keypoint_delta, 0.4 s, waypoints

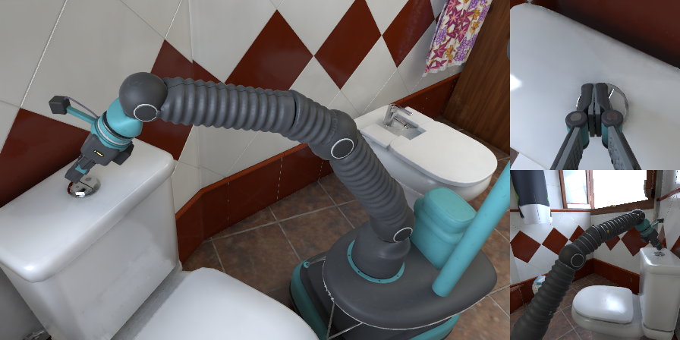R -320 488 544, -67 74 0, 0 0 100, 0. Camera 1307, 3 65 76, 100 -5 0

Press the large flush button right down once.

R512516522501500496501500505
